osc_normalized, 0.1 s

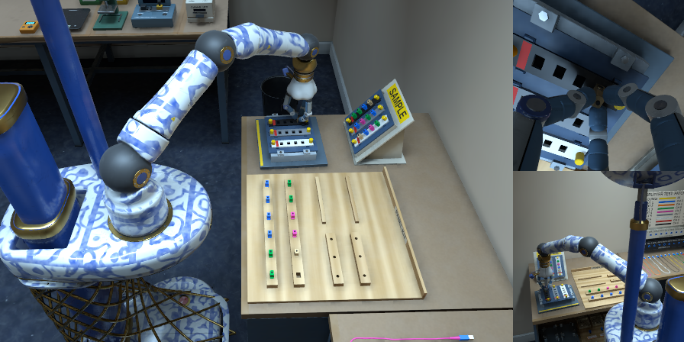R 492 435 75, -2 4 -100, 100 2 -2, 9, tips 0 -12 146, 12 7 146, -11 6 147. Base. Camera 349 -694 962, 0 70 -71, 100 -1 -1

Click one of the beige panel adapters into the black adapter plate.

[0.000, 0.001, -0.016, 0.000, 0.000, 0.000, 1.00, 0.000, 0.026, -0.013, -0.027, -0.006, -0.015, 0.022, -0.023, -0.016, 0.000, 0.000, 0.000]
